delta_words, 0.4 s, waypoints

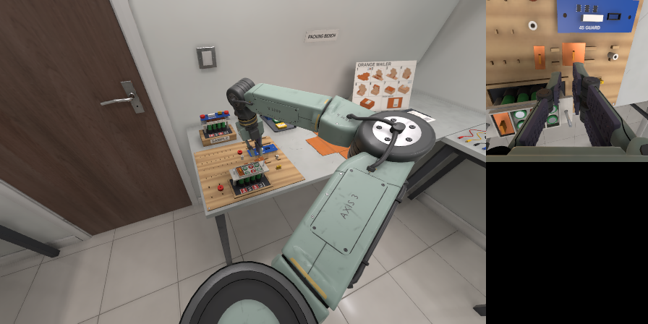R 51 428 505, 22 97 9, 91 -24 34, 15. Base. Head 4 44. Camera 518, 0 70 72, 100 0 0

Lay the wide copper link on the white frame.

R right 12 down 29 away 19 tipaway 2 tipright 2 B500500500 E499500
